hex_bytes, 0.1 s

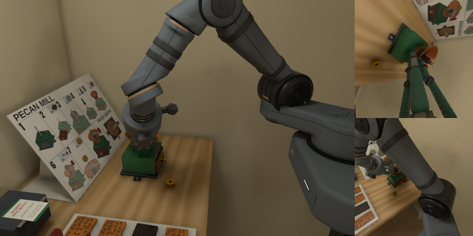R -109 426 722, -11 81 58, -92 -30 24, 19. Camera 544, 0 42 91, 100 0 0

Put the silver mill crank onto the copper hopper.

800800800800800800CC6
